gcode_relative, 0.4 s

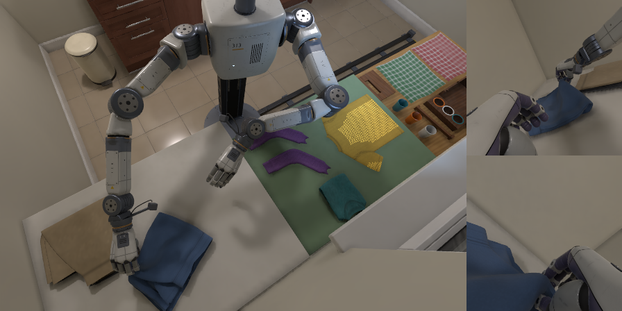R 791 -548 74, 53 -14 -84, 85 11 52, 5, tips 18 42 122, 20 62 126, 5 62 125, -12 59 122, -28 58 109. L 554 -224 136, 19 -51 -84, -72 51 -47, 57, tips 14 -11 124, 21 -83 125, 4 -83 125, -13 -83 121, -28 -86 109. Base. Camera 796 -230 914, -36 11 -93, 22 97 3

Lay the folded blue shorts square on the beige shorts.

T1 G91 G1 X-6.7 Y-30.8 Z0.4 A-0.1 B-0.4 C-3.1 S0.0
T2 G91 G1 X0.0 Y0.0 Z0.0 A0.0 B0.0 C0.0 S57.1
